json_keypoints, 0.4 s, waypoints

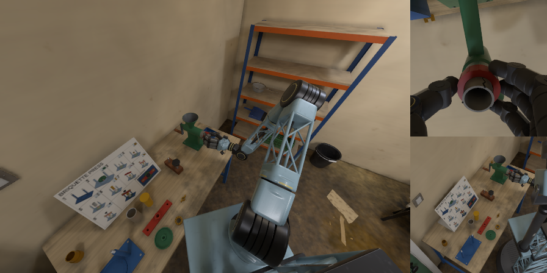R 690 -10 969, 72 69 0, -67 71 20, 53, tips 0 -39 176, 30 22 176, 0 38 178, -30 24 177. Camera 18 183 1694, 67 -17 -72, -25 -97 0
{"arm": {"points": [602.7, -92.5, 968.9, 714.4, -35.9, 961.5, 665.0, 16.2, 976.2], "thumb": [0.0, -39.0, 175.7], "index": [30.3, 21.7, 175.8], "middle": [0.0, 37.5, 178.4], "ring": [-30.3, 24.2, 176.7]}}

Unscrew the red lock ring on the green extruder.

{"arm": {"points": [600.0, -91.2, 967.8, 707.7, -30.8, 966.8, 667.9, 12.0, 966.9], "thumb": [0.0, -29.0, 173.7], "index": [30.3, 20.7, 175.8], "middle": [0.0, 29.6, 177.5], "ring": [-30.3, 21.3, 175.7]}}
